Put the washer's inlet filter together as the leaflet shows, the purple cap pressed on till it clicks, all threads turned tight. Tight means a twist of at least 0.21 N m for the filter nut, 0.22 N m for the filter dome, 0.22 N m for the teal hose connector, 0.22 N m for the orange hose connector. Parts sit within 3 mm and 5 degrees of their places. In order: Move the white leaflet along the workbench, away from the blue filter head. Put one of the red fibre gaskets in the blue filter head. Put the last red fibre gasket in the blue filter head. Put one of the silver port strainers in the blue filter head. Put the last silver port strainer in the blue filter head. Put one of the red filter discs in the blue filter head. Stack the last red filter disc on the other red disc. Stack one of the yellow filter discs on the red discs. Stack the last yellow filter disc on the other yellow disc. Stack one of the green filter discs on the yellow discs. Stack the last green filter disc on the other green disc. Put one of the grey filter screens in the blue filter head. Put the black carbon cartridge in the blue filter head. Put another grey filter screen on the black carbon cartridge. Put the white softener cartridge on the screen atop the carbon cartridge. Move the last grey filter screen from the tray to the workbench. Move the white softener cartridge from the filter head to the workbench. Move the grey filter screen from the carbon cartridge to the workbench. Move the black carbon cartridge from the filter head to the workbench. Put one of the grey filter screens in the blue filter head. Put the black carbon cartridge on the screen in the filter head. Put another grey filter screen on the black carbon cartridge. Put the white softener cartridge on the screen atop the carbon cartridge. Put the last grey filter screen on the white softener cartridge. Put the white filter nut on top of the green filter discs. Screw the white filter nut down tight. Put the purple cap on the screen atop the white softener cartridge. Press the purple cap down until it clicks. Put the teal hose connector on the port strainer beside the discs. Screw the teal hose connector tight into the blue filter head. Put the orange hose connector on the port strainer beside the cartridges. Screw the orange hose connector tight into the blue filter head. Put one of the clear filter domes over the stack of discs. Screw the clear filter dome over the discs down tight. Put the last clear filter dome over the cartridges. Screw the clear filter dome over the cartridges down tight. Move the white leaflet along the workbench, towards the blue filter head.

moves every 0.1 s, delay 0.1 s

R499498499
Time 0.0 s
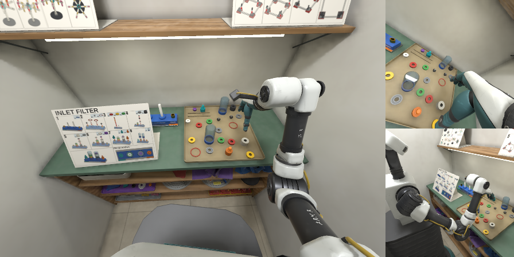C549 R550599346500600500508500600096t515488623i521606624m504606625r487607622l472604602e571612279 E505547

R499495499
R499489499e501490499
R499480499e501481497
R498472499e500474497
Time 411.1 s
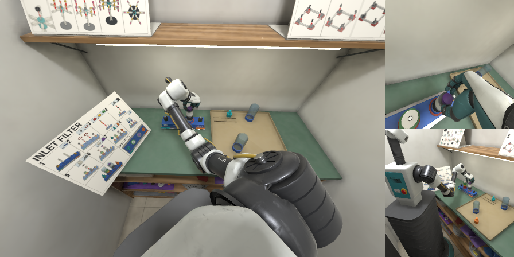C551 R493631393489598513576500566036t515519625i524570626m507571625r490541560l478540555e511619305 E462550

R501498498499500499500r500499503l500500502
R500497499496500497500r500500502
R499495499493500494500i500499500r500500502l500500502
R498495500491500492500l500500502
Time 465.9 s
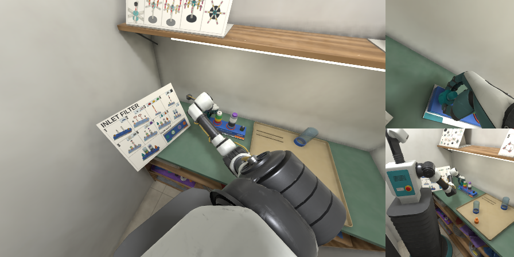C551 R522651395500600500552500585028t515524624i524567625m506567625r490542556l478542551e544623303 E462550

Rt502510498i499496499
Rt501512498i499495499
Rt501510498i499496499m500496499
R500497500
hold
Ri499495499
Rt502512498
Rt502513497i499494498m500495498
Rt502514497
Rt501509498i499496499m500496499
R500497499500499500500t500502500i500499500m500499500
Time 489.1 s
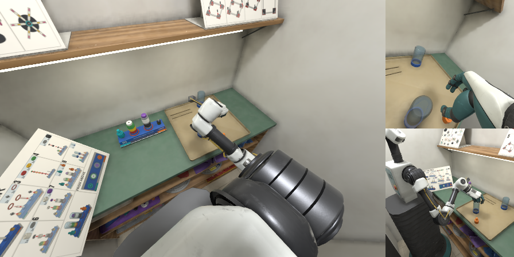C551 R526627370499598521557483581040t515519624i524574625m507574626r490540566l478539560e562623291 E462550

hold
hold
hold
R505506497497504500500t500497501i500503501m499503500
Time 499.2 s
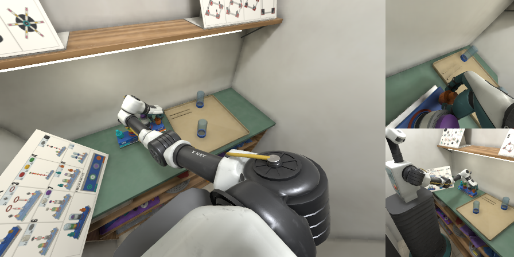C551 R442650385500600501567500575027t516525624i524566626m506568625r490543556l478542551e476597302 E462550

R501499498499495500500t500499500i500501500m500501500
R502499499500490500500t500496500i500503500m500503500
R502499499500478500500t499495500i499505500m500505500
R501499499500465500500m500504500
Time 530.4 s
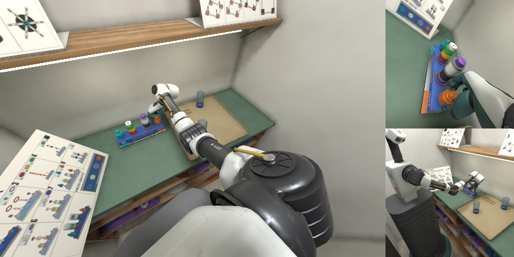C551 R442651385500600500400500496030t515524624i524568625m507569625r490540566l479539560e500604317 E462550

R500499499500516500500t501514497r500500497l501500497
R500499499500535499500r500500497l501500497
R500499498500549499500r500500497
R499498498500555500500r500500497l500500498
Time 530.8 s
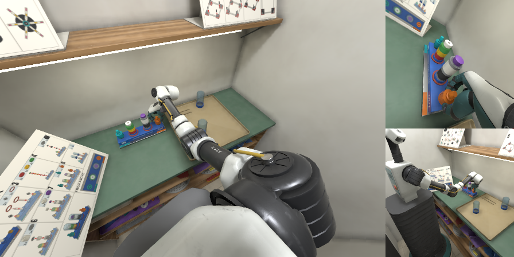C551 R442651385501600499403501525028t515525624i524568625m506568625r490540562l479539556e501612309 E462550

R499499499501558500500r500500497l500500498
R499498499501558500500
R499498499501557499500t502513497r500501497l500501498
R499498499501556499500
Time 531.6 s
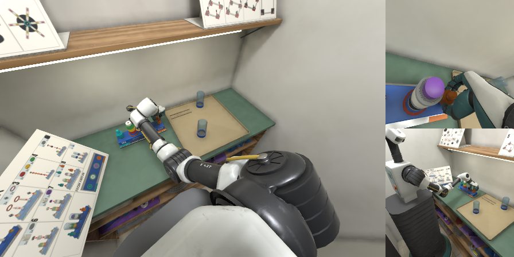C551 R442651385499600499511501599028t514525624i524568625m506567625r490541557l478540552e485613295 E462550

R500498500500541499500r500501499l500501499
R500498500500532499500
R500498499500519499500
Rt505514497m501496499r499501499
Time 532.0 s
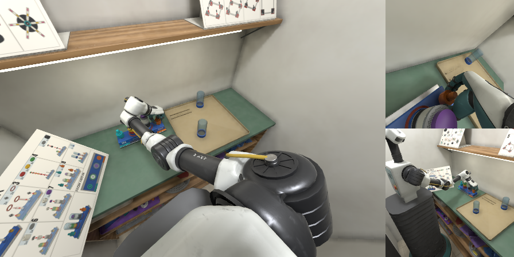C551 R442651385500600500562501579028t513524624i524567625m506567625r490542556l478542551e477600302 E462550

R501498499
R501498499500500500500
hold
R500498500
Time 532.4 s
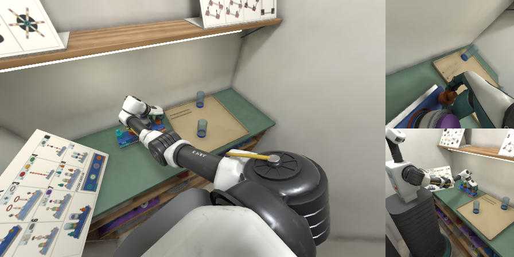C551 R442651385500600500567500575028t514524624i524567625m506567625r489543556l478542551e476597303 E462550

hold
hold
R500498500500499500500t504511498i499496499m500497499
R500498500500498500500t501504500i500498500m500499500
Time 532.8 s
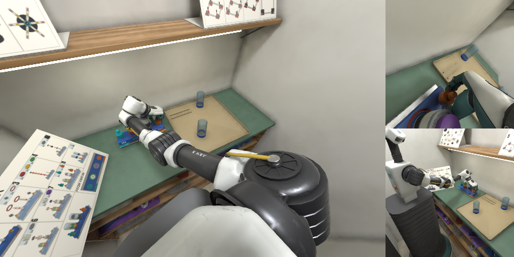C551 R442651385500600500567500575028t514524624i524567625m506567625r489543556l478542551e476597303 E462550

R500498500500495500500t500499500i500501500m500501500
R500498499500491500500t500497500i500503500m500503500
R500499499500479500500t500497500i500505500m500504500
R500499498500466500500
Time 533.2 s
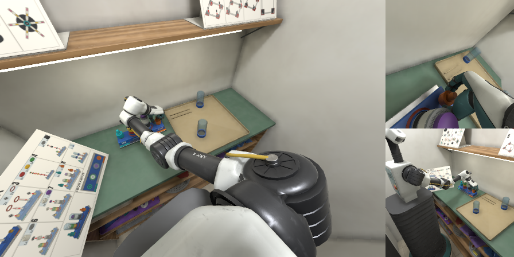C551 R442651385499600500555500583034t513521625i524570626m506570625r489543556l478542551e478602300 E462550

R501499498500457500500i500503500m500502500r500500501l500500501
R501498498500451500500t501500500m500502500r500498504l501498504
R501498499500447500500r500499504l500499503
R500499499500444500500t501501500r500498506l500499504
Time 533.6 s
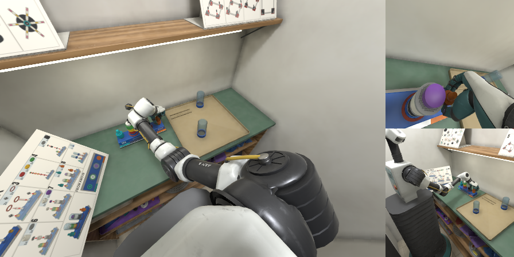C551 R442651385500600499495501600038t514520625i524573626m506573625r490541559l478541554e488615295 E462550

R500499499501443500500l500500503
R500498499501444500500r500500504l501500503
R500498499500444501500r500500502
R499497499499443501500r500500502l500500502
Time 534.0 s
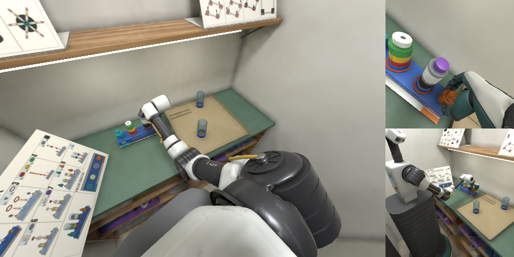C551 R442651385501600500428500569037t514521625i524573626m506573625r490541564l478541557e498617301 E462550

R499498498499443501500
R500498498499445501500r500500502
R500497498499454501500l501499501
R500496499499472501500
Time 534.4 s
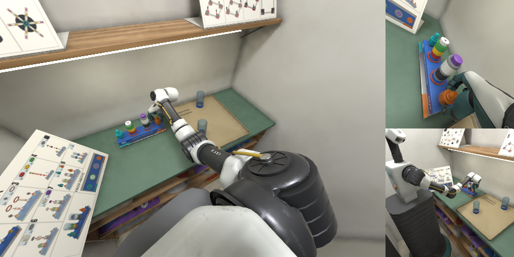C551 R442651385500600501400500504037t514521625i524573626m506573625r490540566l478540559e500606315 E462550

hold
hold
hold
Rt501505500i500496500m500497500
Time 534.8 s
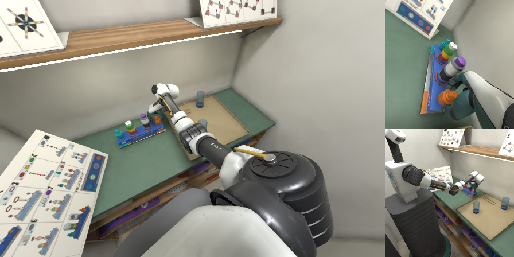C551 R442651385500600500400500495037t514521625i524573626m506573625r490540566l479540559e499603317 E462550

Rt501506500i500494500m500495500
Rt500506500i500494500m500495500
Rt500500499i500499500m500495500
Rm500498500
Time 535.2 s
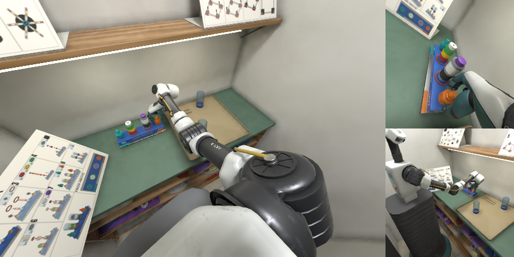C551 R442651385500600500400500495031t515523625i524569626m506568626r490540566l479540559e499603317 E462550

Rt501509498i499494499m500497499r500500499
Rt502518496i499491498m500495498r500500497l500500498
Rt502519496i499491498m500494498l501500497
R500498498501501500500t502517496r500500497
R500498498500516499500r500500497l501501498
R500499498500535499500r500500497l501500498
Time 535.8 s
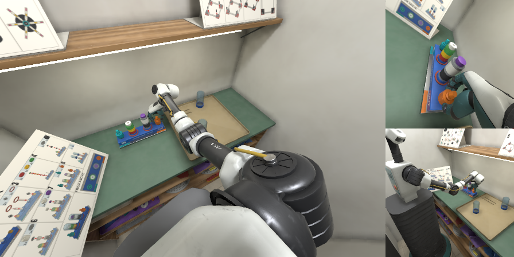C551 R442651385500600500400500496027t515525624i524568626m507567625r490540563l479540557e499603317 E462550

R500499498500549500500r500500497l500500498
R500499498501555500500t503518495i498490497m499493497r500500497l500500498
R499499498500557500500t503520495i498489497m499492497l500500498
R499499499500558499500t504522493i498488496m499491496r500501497l500501498
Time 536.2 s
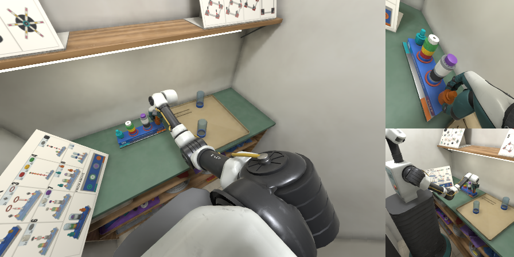C551 R442651385500600499414500550027t514525624i524568626m506567625r490540560l479540554e500615305 E462550

R499498499500558499500i498488497l500501498
R499498499501556499500
R499498499501556499500r500501499l500501499
R499498499501556499500
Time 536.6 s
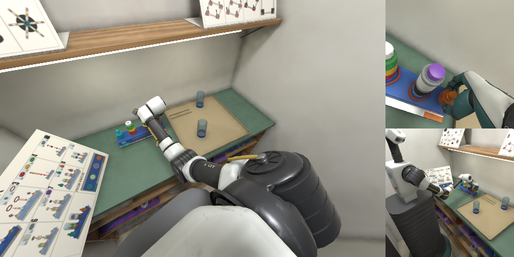C551 R442651385499600499473501596027t515525624i524568626m506567624r490541557l478541552e491617295 E462550

R499498500501553499500
R499498500500547499500r500502499
R500498500500541499500
R501498499500533499500t510523494i498490497m500491497
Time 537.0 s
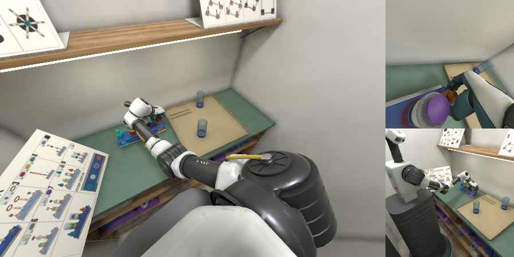C551 R442651385499600500547501588027t509525624i524566625m506568624r490543556l478542551e479603300 E462550

R502497499500520499500t513523494i498491497
hold
hold
hold
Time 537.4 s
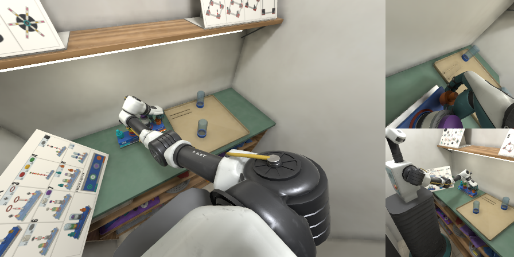C551 R442651385499600500566500575026t510526624i524564625m507568625r490543556l478542551e477597302 E462550

Rt506513497i499496499m499494498
Rt500501500i500499500m500499500
Rt499498500i500502500m500502500
Rt500496500i500504500m500504500
Rt501495500i499508500m500507500r500499502l500499501
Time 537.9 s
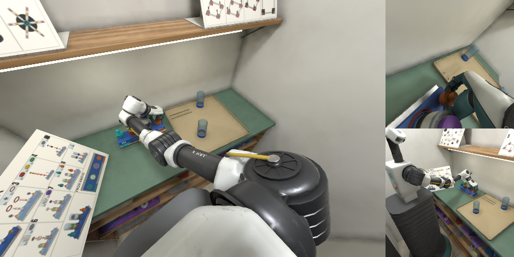C551 R442651385500600500567500575031t510523624i525566625m507570625r490543556l478542551e476598303 E462550

Rt503496500i499508500m500504500r500498504l501498503
Rt504498500i499505500r500497505l501497504
Rr500499506l501499505
R499491498
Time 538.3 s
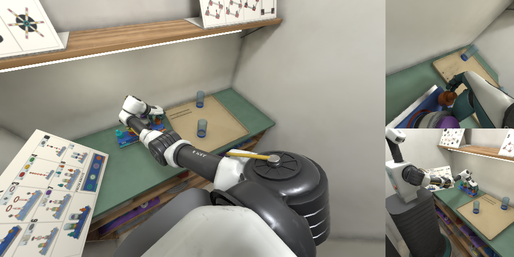C551 R442651385500600500567500574041t513519624i524574625m507575625r490541560l479540554e476597303 E462550

R500475498r500500504l500500502
R500458498l500500502
R500447498
R504450498500496500500r500500501l500500502
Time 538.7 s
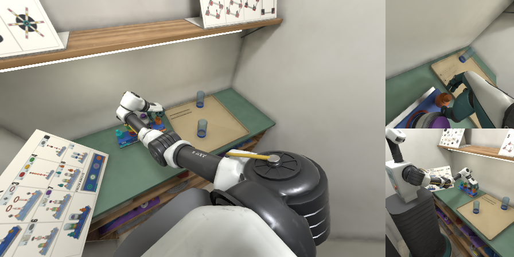C551 R443643385500600500567500574041t514519624i524575625m507575625r490540565l479539558e476597302 E462550

R513465496500489500500t501501500
R527482493500484499500
R540492491500482499500
R549496489500482500500
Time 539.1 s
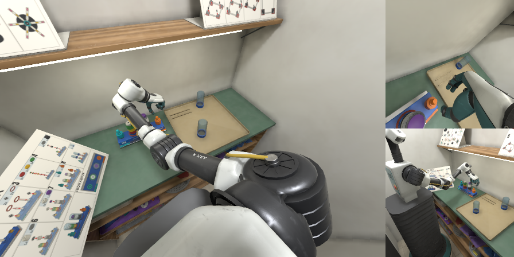C551 R449629384500600500554500584040t515519624i524575625m507575625r490540566l478539560e481607299 E462550

R554498488500482500500
R558499487500483500500
R559500487500483500500
R561501487500483500500
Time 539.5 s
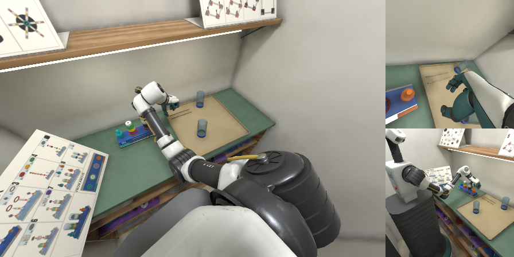C551 R471629380499600500533500594040t515519624i524575625m507575625r490540566l478539560e499621295 E462550

R560501487500482499500
R558501488500483499500
R553501488500483500500
R546501490500485500500
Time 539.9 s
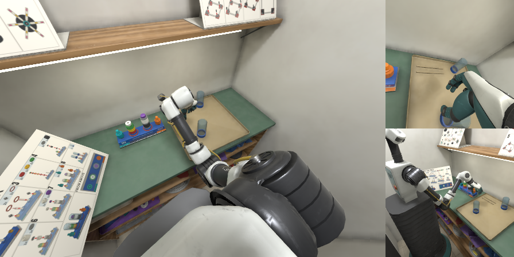C551 R494630376500600500510500600040t515519624i524575625m507575625r490540566l478539560e530628296 E462550

R539500491500485500500
R530500492500485500500
R523500493500485500500
R514500495499489500500
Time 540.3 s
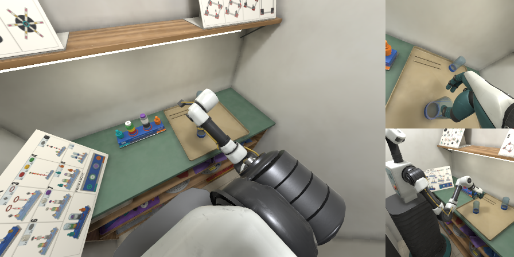C551 R507631373500600501491499600040t515519624i524575625m507575625r490540566l478539560e558622297 E462550

R506499497
hold
R498499500500500501500
hold
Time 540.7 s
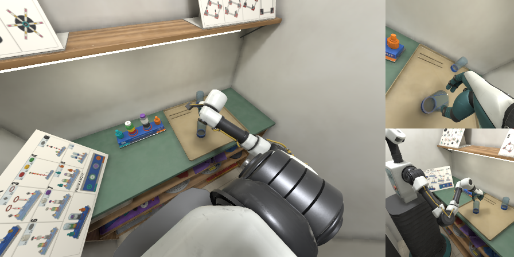C551 R511631372500600500482500598040t515519624i524575625m507575625r490540566l478539560e575610300 E462550

hold
hold
hold
hold
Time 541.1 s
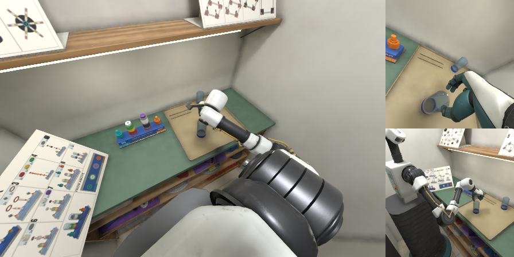C551 R511631372499600500481500598040t515519624i524575625m507575625r490540566l478539560e576609300 E462550

R498499500
hold
R498499500
hold
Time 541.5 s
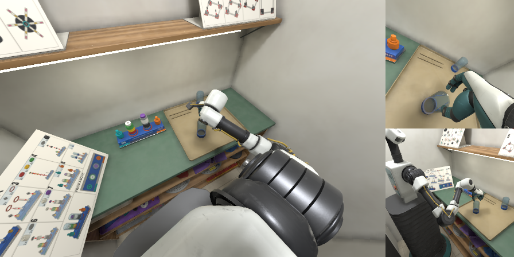C551 R511631372500600500482500598040t515519624i524575625m507575625r490540566l478539560e575610300 E462550

hold
Rt500492500i500508500m500507500
Rt500486500i500514500m500514500
hold
hold
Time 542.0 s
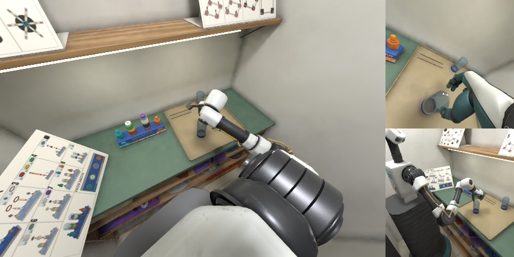C551 R511631372500600500482500598060t515510624i524585625m507585625r490540566l478539560e575610300 E462550

hold
hold
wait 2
R498509499
R498520498
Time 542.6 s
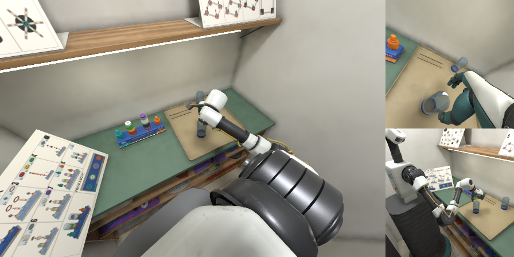C551 R511631372500600500482500598068t515506624i524588625m507588625r490540566l478539560e575610300 E462550

R498525498
R499522498
R499517499
R499512499
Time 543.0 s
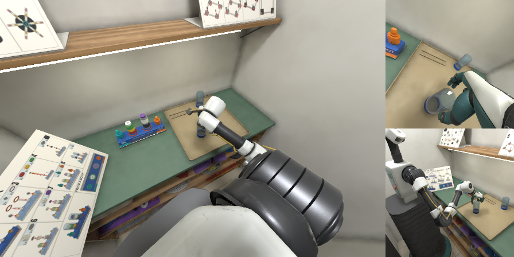C551 R511641372500600500481500598068t515506624i524588625m507589625r490540566l478539560e571617293 E462550

R499507500
hold
R499500499
hold
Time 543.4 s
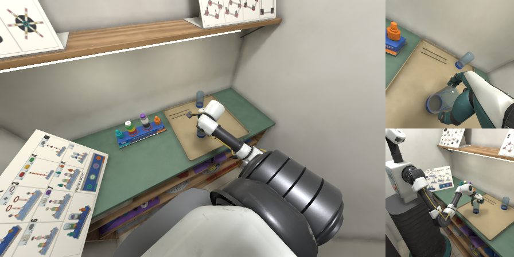C551 R511644372500600500482500598068t515506624i524588625m507589625r490540566l478539560e570618292 E462550

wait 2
Rt500507500i500495500m500495500
hold
Rt500506500i500495500m500495500
Rt500505500i500495500m500495500
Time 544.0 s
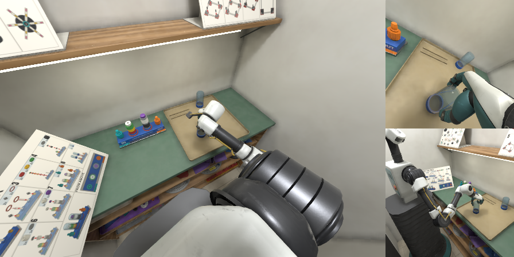C551 R511644371500600500482500598058t515511624i524584625m507584625r490540566l478539560e570618292 E462550

Rt500504500i500495500m500495500
Rt500504500i500495500m500495500
Rt500502500i500499500m499500500
Rt500507500i500498500m500498500r500500499l500500499
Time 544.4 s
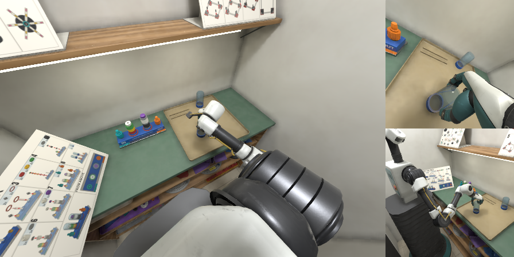C551 R511644372500600500482500598053t515512624i524580625m506581625r490540566l478539560e570618292 E462550

Rt501513499i500496500m500496499r500500497l501500497
Rt501514498i499494499m500495499
R499495500t501514498i499492499m500493499r500500497l501501497
R499488500r500500497l501500498
R494479500l500500498
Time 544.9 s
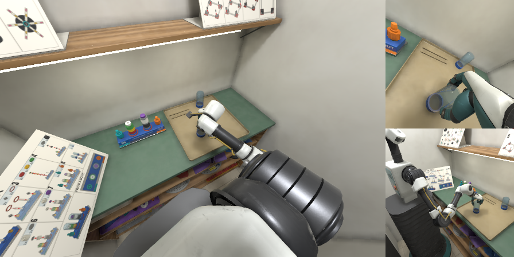C551 R511642372500600500481500598051t515515624i524580625m506580625r490540562l479540556e571617293 E462550

R486473501500502499500r500500497l500500498
R476469502500503499500
R467468503500504500500r500501497l500501498
R461467504500504500500
